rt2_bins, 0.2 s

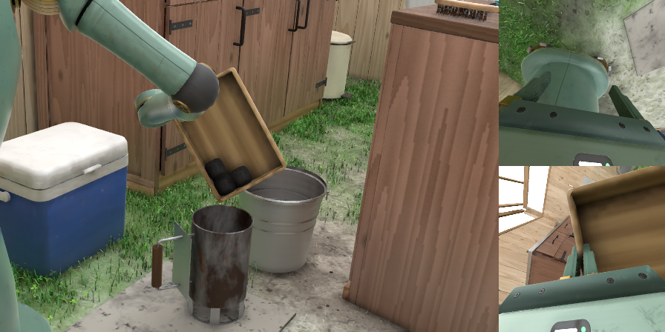R 562 -593 590, 75 -65 4, -36 -47 -80, 8. L 266 -49 482, -21 0 -98, 0 -100 0, 110. Camera -967 -278 1022, 89 -27 -38, -26 -96 8

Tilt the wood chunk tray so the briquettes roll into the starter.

0 102 138 130 120 104 129 255 128 128 128 128 128 128 0
